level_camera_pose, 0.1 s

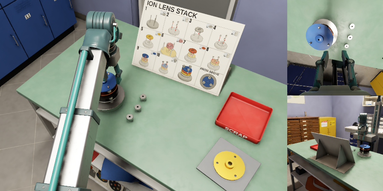R -132 661 606, 0 100 0, 96 0 -29, 40. Camera 845, -2 78 62, 100 3 0
R467665402500600500596500471040

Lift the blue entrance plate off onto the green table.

R457667412500600500591500458040
